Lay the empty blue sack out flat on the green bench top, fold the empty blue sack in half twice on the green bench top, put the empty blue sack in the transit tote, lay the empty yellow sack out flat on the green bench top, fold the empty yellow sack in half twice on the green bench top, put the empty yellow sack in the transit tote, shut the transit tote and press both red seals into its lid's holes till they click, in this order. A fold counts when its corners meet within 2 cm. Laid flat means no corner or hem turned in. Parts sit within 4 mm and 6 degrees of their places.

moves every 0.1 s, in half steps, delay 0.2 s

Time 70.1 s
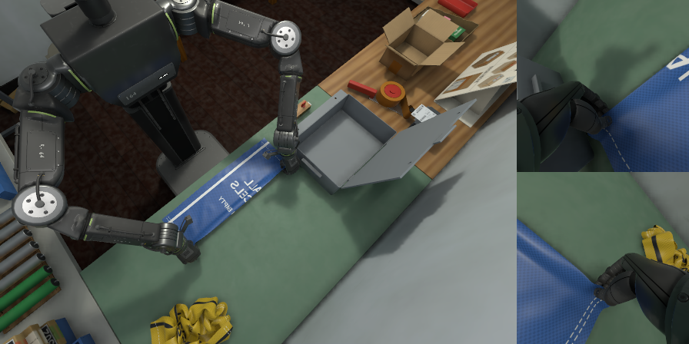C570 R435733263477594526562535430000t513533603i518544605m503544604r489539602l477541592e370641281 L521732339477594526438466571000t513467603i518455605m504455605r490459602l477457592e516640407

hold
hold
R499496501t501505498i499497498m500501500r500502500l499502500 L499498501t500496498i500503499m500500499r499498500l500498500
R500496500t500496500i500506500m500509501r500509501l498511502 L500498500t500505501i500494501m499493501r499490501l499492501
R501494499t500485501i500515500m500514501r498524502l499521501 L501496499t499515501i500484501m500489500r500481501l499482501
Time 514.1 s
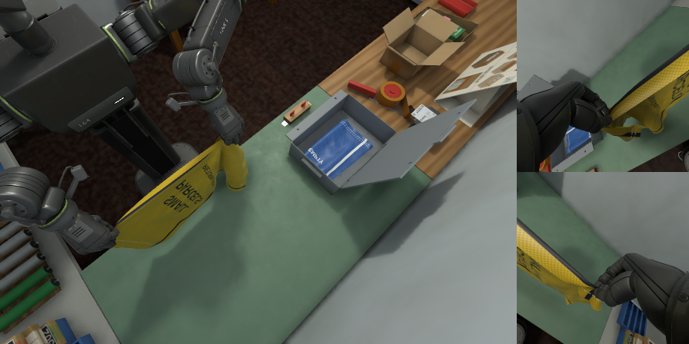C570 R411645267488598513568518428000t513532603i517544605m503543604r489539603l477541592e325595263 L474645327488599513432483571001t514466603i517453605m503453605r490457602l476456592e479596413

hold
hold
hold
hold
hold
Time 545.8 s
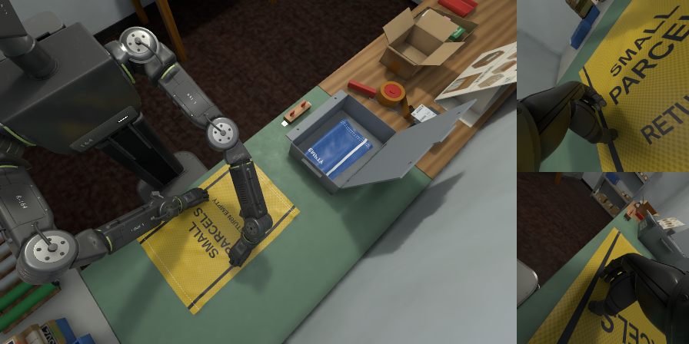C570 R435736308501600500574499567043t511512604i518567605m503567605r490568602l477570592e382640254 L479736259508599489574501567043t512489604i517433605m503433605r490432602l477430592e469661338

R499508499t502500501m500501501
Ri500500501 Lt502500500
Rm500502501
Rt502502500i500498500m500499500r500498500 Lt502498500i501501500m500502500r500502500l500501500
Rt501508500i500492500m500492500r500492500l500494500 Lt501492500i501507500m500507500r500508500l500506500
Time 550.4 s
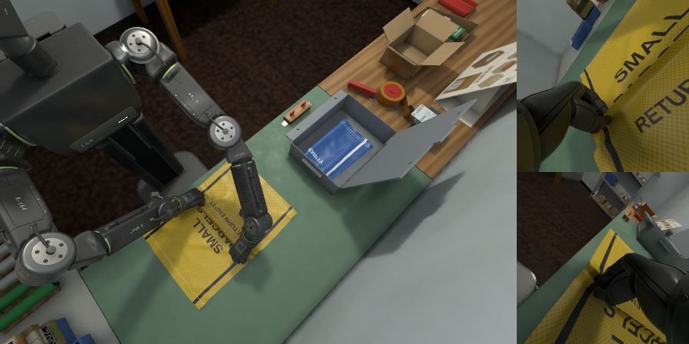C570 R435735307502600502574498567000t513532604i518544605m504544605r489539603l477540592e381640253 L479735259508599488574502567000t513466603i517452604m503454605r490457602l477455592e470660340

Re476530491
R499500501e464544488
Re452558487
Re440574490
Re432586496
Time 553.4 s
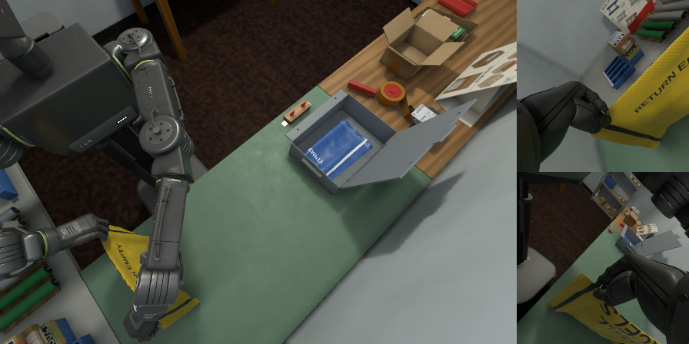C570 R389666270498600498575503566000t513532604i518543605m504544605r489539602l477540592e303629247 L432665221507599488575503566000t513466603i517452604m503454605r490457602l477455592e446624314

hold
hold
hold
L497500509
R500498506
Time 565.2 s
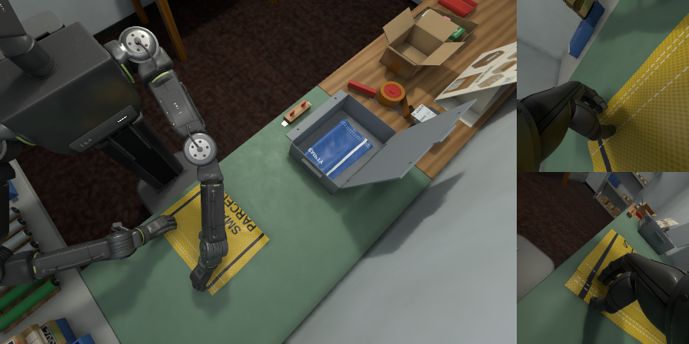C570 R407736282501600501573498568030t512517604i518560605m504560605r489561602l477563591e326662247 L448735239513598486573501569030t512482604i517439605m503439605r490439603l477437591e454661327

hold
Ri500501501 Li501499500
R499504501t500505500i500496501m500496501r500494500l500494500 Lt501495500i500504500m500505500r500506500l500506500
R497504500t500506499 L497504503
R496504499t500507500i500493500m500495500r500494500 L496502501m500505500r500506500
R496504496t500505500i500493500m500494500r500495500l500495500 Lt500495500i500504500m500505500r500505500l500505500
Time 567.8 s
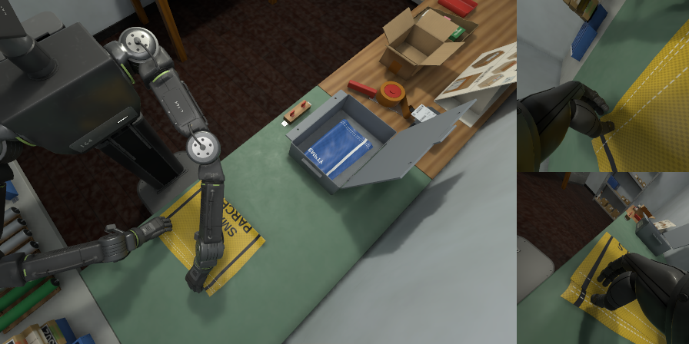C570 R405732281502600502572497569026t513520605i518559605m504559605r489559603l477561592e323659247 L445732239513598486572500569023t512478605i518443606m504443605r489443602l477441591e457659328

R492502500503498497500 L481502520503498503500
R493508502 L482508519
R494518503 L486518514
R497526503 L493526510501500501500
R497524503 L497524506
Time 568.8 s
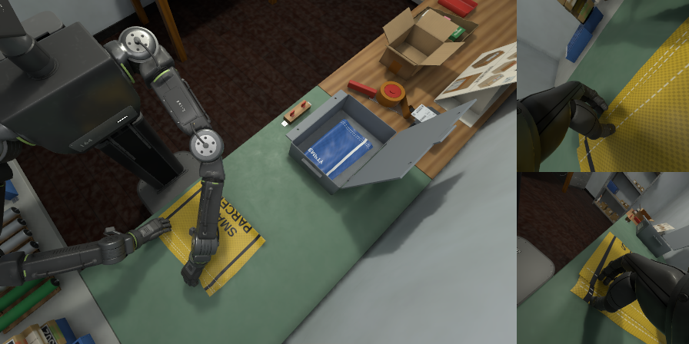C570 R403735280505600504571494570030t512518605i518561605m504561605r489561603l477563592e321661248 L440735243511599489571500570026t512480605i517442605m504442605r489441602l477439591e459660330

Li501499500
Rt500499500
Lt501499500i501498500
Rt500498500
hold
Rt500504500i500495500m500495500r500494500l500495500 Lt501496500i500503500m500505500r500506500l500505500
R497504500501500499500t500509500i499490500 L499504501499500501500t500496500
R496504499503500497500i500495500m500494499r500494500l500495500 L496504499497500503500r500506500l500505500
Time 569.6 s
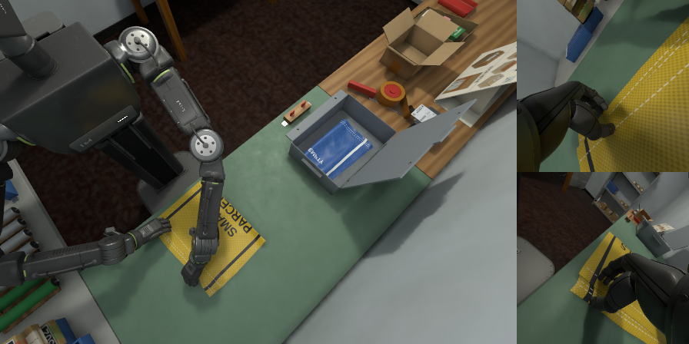C570 R403735280505600505571493570031t513518604i518561605m504561605r489561603l477563592e321661248 L440736243511599489571500570025t512480604i518442605m504442605r489441602l477439591e459660330

R494502497504500496500t500503500i500495500m500494500r500495500l500495500 L496504499t500496500i500503500m500503500l500503500
R494502497504500496500t500502500l500495500 L494504497i500503500
R494502494504500496500t501502500m500499500r500495500l500494500 Lt501496500i500503501
R494502494504500496500t502514495i499492497m500497498r500496500l500495500 L496504499t502494499i500501500m500502500r500504500l500504500
R493502496504500496500t503524490i499486495m500494497r500496499l500496500 Lt503482495i500507498m500505498r500505500l500505500
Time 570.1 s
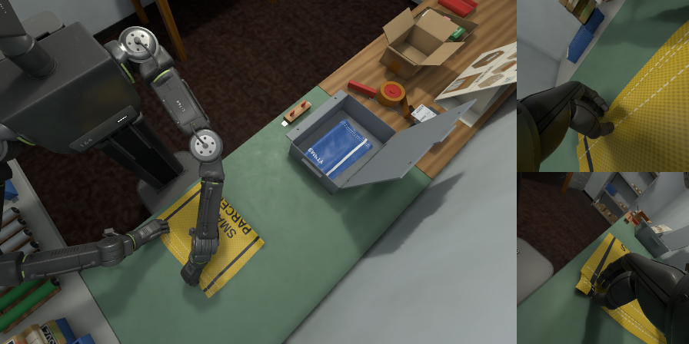C570 R402735280506600506571491570015t512526604i518554605m504554605r489553603l477556592e320661248 L440736243510599488571502570018t511477604i518446605m504447605r489447603l477445591e458661329

R496502499504500496500t502521491l500497500 Lt504473489i499512495m500508497l500505500
R497500500t501510496i500494498r500498500 Lt503477491i499510496
R499494501t499486505i500505502m500504502r500504500l500504500 L500496506t502488495i500508498r500502500l500502500
R500484503i500505502 L500486506t502494498i500505499m500502500
R500476503i500505501 L501478504t501498500i500503500m500501501r500502500l500502500
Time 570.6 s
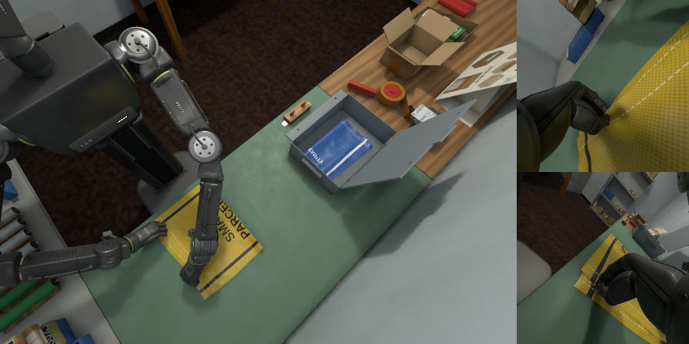C570 R401736278509599509571487569000t513541599i517547604m504547603r489548602l477549592e318661249 L439736242510599488571502570000t512463601i517451604m504453603r489452602l477451591e458661329

R500478503 L500478503t501500501i500502500r500502500
Lt501502501i500501500r500502500l500502500
Lt500502501r500502500l500502500
Ri500499500 Lt500503501
Rt500497500i500503500m500504500r500503500l500503500 Lt500502501
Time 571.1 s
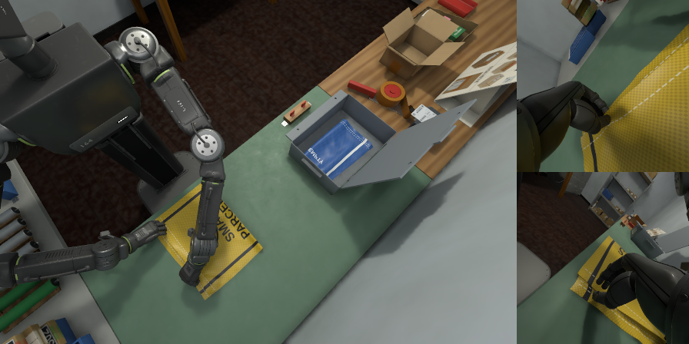C570 R401733278510599509571487569012t513527604i518552605m504552605r489552602l477554592e317660249 L439733242510599488571502570000t513465602i518451605m504453605r489455603l476453592e460659330

R504496499503502497500t500491500i500509500m500509500r500509500l500509500 L500496503t500497499i500502499m500502499
R508494494506504494500t500489500i500511500m500511500r500511500l500510500 L499494504t501494498i500503499
R511492488507504493500l500509500 L499490504501500499500
R514492486508504491500 L499490504
R514492486508506491500 L500488503
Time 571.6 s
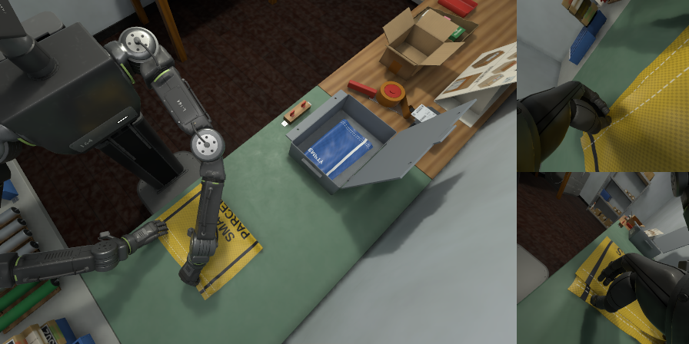C570 R402732278511599511571484568030t513518604i518561605m504561605r489561602l477563592e316660249 L439733242510599488571502570000t513466603i518453604m504454604r489456603l476455591e460659330

R515492487510506490500 L500488503
R517492483511506486500 L500484503
R517492480514504483500 L499480504501500499500
R519494474519502477500 L500474506
R522496471525500474500 L500468506
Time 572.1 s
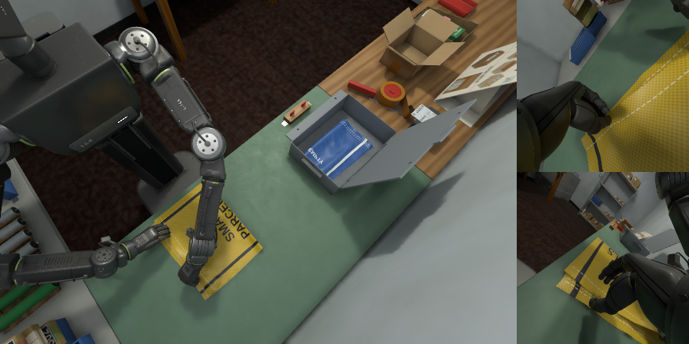C570 R405731274519597517572475564035t512516604i518563605m504563605r489564602l477566592e316661250 L439730242510599488571501570000t513466603i518453604m504454604r489456603l476455591e461658330

R522500471525500471500 L503466506
R521506476522502474500 L503466506
R515514487515502481500 L503472506
R511522497 L501476504
R506518503
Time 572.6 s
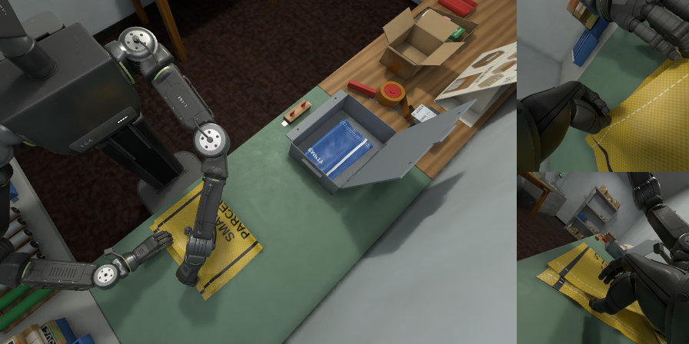C570 R409730269535588531566453559035t512516604i518563605m504563605r489564602l477566592e316669254 L439725243511599489571500570000t513466603i518453604m504454604r489456603l476455591e464654330

hold
R501504504
hold
Rt500498500
Rt500498501
Rt500497501
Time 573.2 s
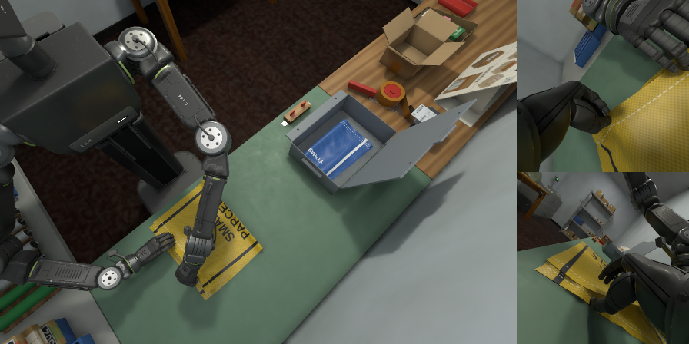C570 R411733269538587533565450557034t513517604i518563605m504563605r489564602l477566592e318672256 L440723243511599489571500570000t513466603i518453604m504454604r489456603l476455591e465652330

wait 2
R497500503504500496500t500496501 L502488507
R496498504510500490500 L503478511
R494496503512500487500 L504470513
R496494504514500486500t501495500 L503468514
R500494506511500486500 L504472513
R506494511510500487500t501496500 L503476511e511480503
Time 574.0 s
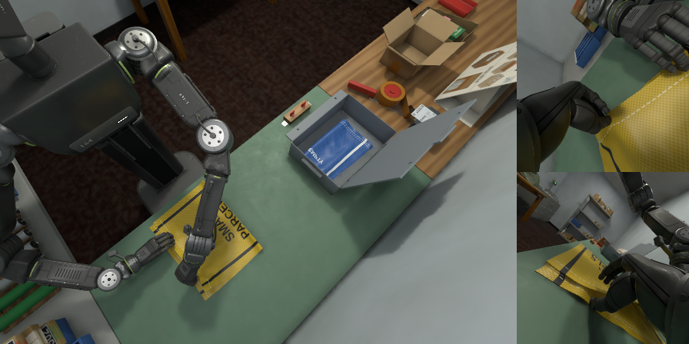C570 R410732269541584536563446555034t512516605i518563605m504563605r489564602l477566592e317674257 L440720244511599489571500570000t513466603i518453604m504454604r489456603l476455591e467650331

R514496517 L503484508
R523498525504500496500
R527498529
R529498531t501500500
R522498524t500501500
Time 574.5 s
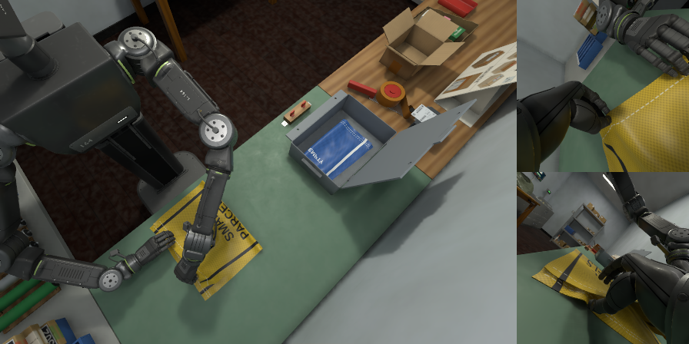C570 R411732271547579541559438552038t513513605i518563605m504563605r489564602l477566592e318677259 L441716245511599489571500570000t513466603i518453604m504454604r489456603l476455591e470647332

hold
L497498503
Rt500502499
hold
Rt500501500
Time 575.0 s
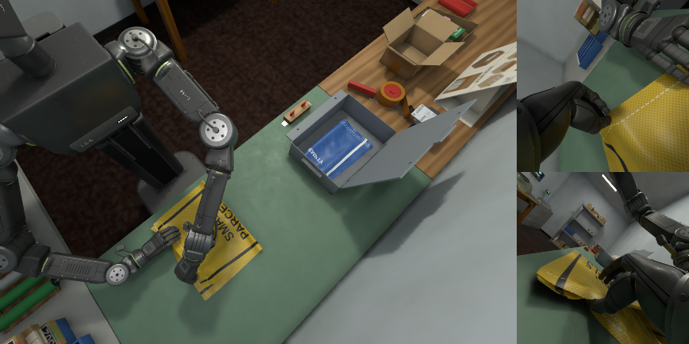C570 R416731275547578541559438552037t513513605i518563605m504563605r489564602l477566592e320678260 L441716245511599489571500570000t513466603i518453604m504454604r489456603l476455591e470647332

hold
hold
hold
R499502501
R497504500
R490504493
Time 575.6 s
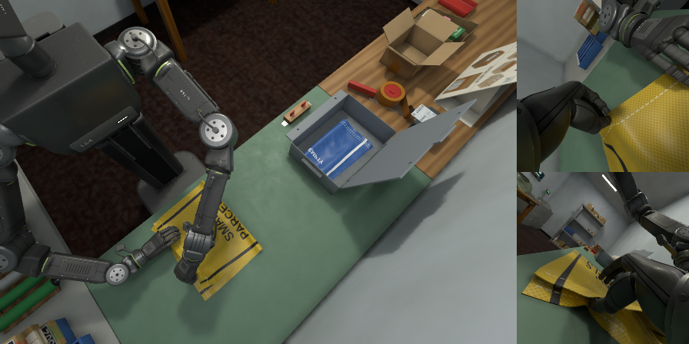C570 R416731275547578541559438552036t513515605i518563605m504563605r489564602l477566592e320678260 L441716245511599489571500570000t513466603i518453604m504454604r489456603l476455591e469646332

R481502485
R473502476
R470500474t499499500 L500498503
R473496476
R477492483
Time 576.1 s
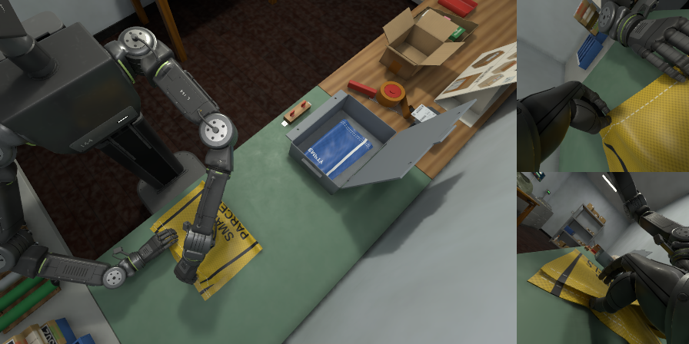C570 R413732272547578541559438552034t513516604i518563605m504563605r489564602l477566592e319678260 L441716245511599489571500570000t513466603i518453604m504454604r489456603l476455591e469646332

R487488493
R497486500
R509488508
R516492515
R522494524
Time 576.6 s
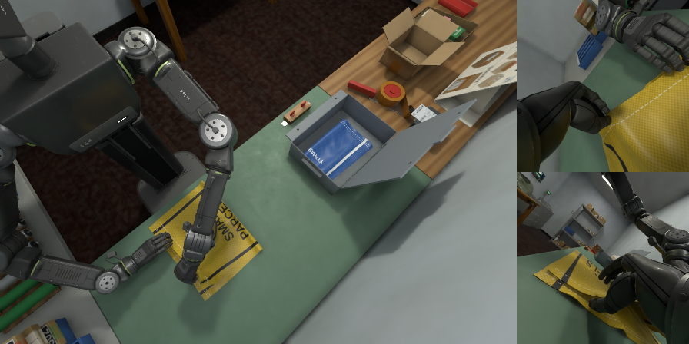C570 R410731269547578541559438552035t512515605i518563605m504563605r489564602l477566592e316676259 L441716245511599489571500570000t513466603i518453604m504454604r489456603l476455591e469647332

R525496526
R519498521
hold
hold
R501498504
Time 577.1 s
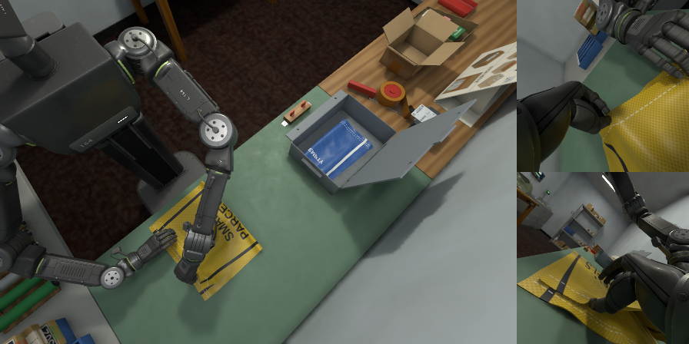C570 R414730273547578541559438552035t512515605i518563605m504563605r489564602l477566592e318677260 L441716245511599489571500570000t513466603i518453604m504454604r489456603l476455591e469646332

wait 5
R501498501
hold
hold
hold
hold
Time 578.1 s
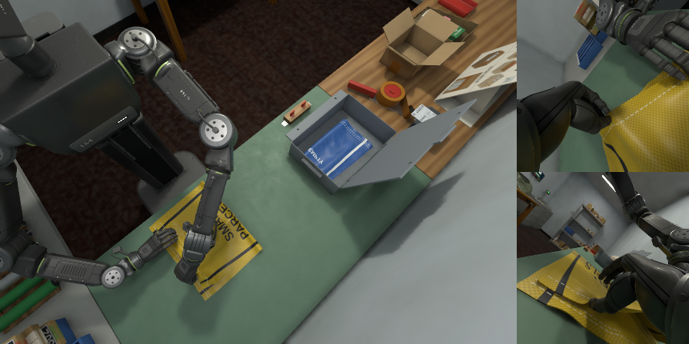C570 R414730273547578541559438552035t512515605i518563605m504563605r489564602l477566592e319678260 L441716245511599489571500570000t513466603i518453604m504454604r489456603l476455591e469646332

R501500490
R502500477
R512500467
R523498464
R536498465
R540498470
R541496487
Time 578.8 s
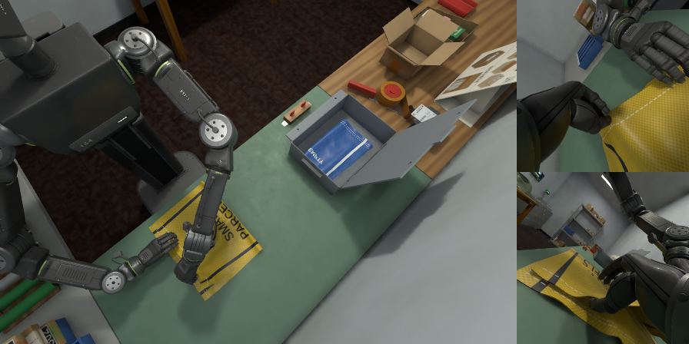C570 R415730268547578541559437552035t512515605i518563605m504563605r489564602l477566592e321678259 L441716245511599489571500570000t513466603i518453604m504454604r489456603l476455591e469646332

R535494506e532502495
R522492524
R506490534
R489488537
R479486536
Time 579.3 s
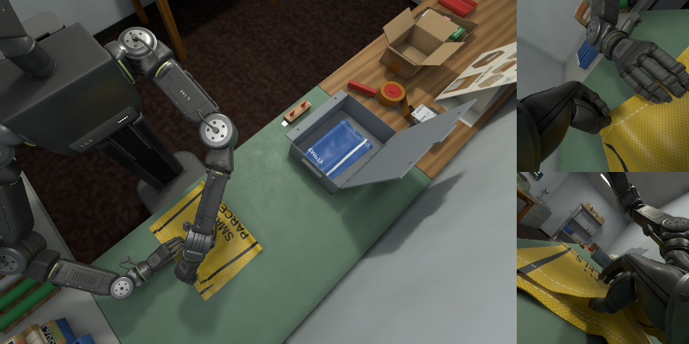C570 R423730266547578541559438552035t512515605i518563605m504563605r489564602l477566592e328679258 L441716245511599489571500570000t513466603i518453604m504454604r489456603l476455591e470646332

R474486536
R474486533
R481490526
hold
hold
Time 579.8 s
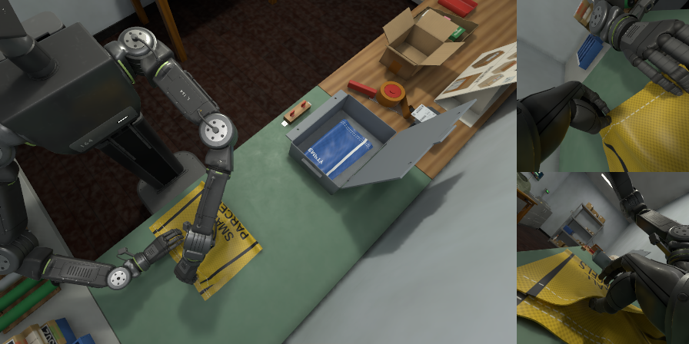C570 R420727272547578541559438552035t512515605i518563605m504563605r489564602l477566592e322678259 L441716245511599489571500570000t513466603i518453604m504454604r489456603l476455591e470646332

hold
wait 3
R499500501t500505500i500496500m500496500r500496500l500496500
Rr500495500l500495500
Rt500505500i500496500m500496500
R499500501t500505500i500496500m500496500r500495500l500495500
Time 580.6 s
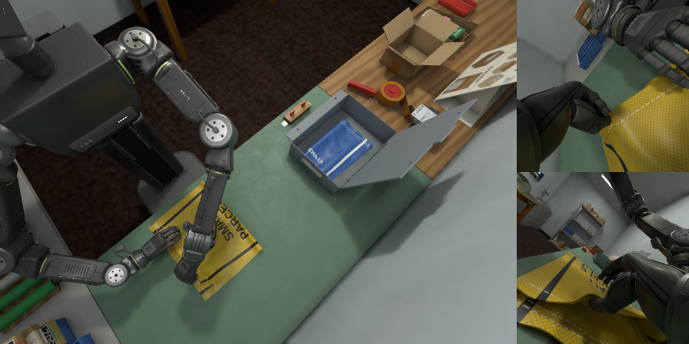C570 R418727274547578541559438552034t512516605i518563605m504563605r489563602l477565592e321678259 L441716245511599489571500570000t513466603i518453604m504454604r489456603l476455591e470647332

R497502500t500504500i500496500m500496500r500495500l500495500
Rt500505500i500496500m500496500r500495500l500495500
Rt500504500i500496500m500496500r500495500l500495500
R499500501t500504500i500496500m500496500r500495500l500495500
R499500501t500505500i500496500m500496500r500495500l500494500
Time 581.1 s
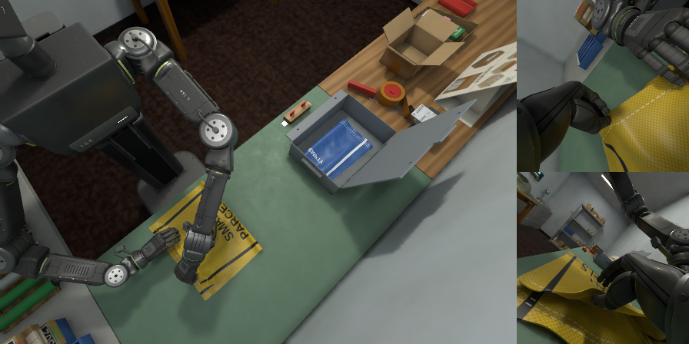C570 R418727274547578541559438552020t512523605i518556605m504556605r489555602l477557592e321678259 L441716245511599489571500570000t513466603i518453604m504454604r489456603l476455591e470647332

R497500500t500505500i500496500m500496500r500495500l500494500
Rt500505500i500496500m500496500r500495500l500494500
R497500500t500505500i500496500m500495500r500495500l500494500
Rt500505500i500496500m500495500r500495500l500494500
R499502501t500505500i500496500m500495500r500495500l500494500
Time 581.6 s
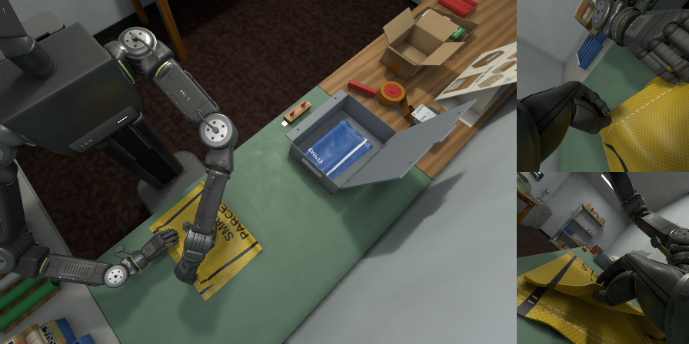C570 R418727273547578541559438552008t513530605i518550605m504550605r489547602l476549592e320678259 L441716245511599489571500570000t513466603i518453604m504454604r489456603l476455591e470647332

Rt500506500i500496500m500495500r500495500l501495500
Rt500506500i500495500m500495500r501495500
Rt500508499i500494500m500494500
Rt500505499i500493498m500493499
Rt500508498i500496499m500497498r500499500
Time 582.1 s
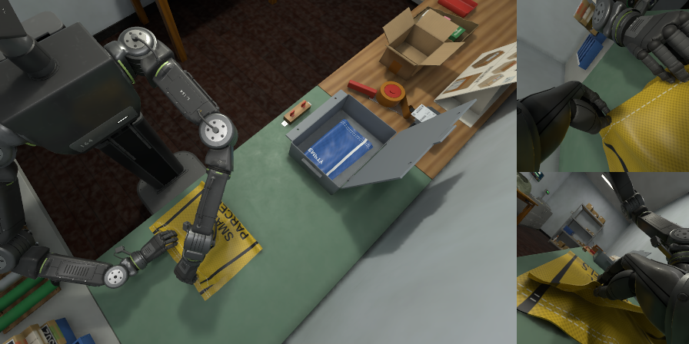C570 R417728273547578541559438552000t513533606i518546606m503545606r489540602l477541592e320678259 L441716245511599489571500570000t513466603i518453604m504454604r489456603l476455591e470647332

Rt501515496i499494498m500495497
Rt501520494i499492498m501495497
Rt501520494
Rm501494497
hold
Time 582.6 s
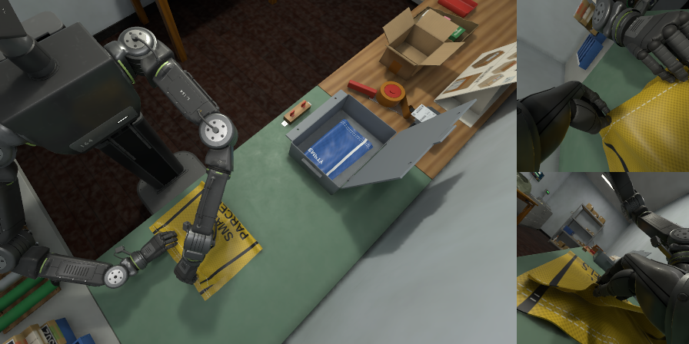C570 R417728273547578541559438552000t513533606i518544606m503543607r490538602l477540592e320678259 L441716245511599489571500570000t513466603i518453604m504454604r489456603l476455591e470647332

hold
R491492497497500503500 L496514499504500496500
R483488495496500504500 L491528492507500493500
R476486491494500506500 L486540489511500488500
R472490489494500506500e481476488 L483540486510500487500
R473496488e486480489 L483534486510500487500
R476504485497500503500 L484530488508500489500
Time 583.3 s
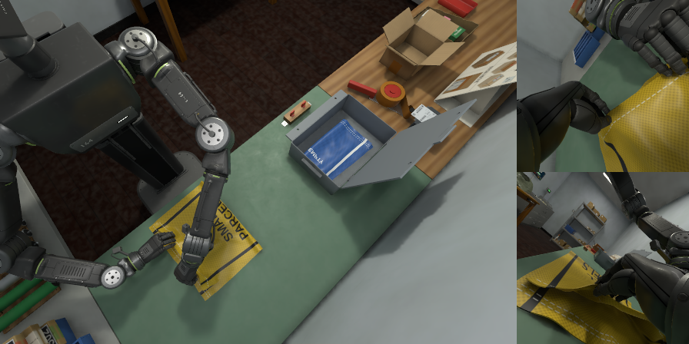C570 R415727272545580540560440553000t513534606i518544606m503543606r490538602l477540592e318676258 L440720244514599492571495570000t513466603i518453604m504454604r489456603l476455591e466648330

R477508483 L487528488510500490500
R479510485497500503500 L487524488510500490500e447524477
R483506489 L490516493
R490504496499500501500
hold
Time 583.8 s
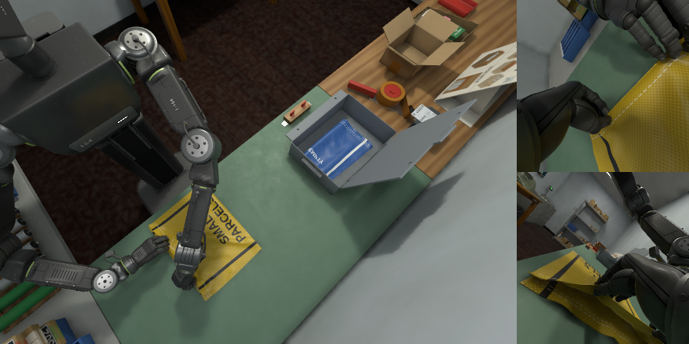C570 R411727269544581538561442554000t513534606i518544606m503543606r490538603l477540592e316673257 L437726241521598499571486569000t513466603i518453604m504454604r489456603l476455591e456651324

hold
R500498503
hold
hold
hold
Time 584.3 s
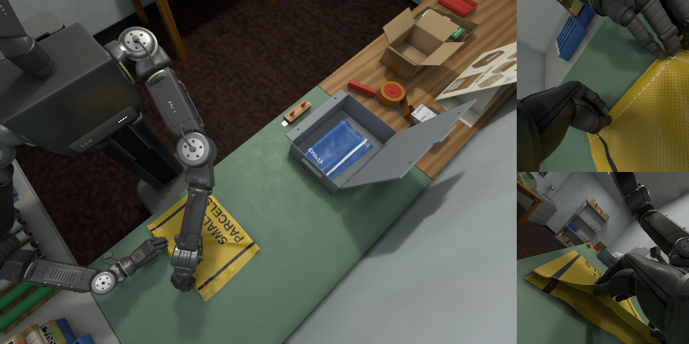C570 R409728268543582538561443554000t513534606i518544606m503543606r490538603l477540592e315673257 L436728240523597501570483569000t514466603i518453604m504454604r489456603l476455591e454653323

L500498503
hold
R500504503499500501500 L499506499
R499510501 L497514497
R500516500497500503500 L494520494
R499518499497500503500 L496522493e463528492
R499518499496500504500 L496522493499500499500e459530491
R499518501 L494522494e457528492
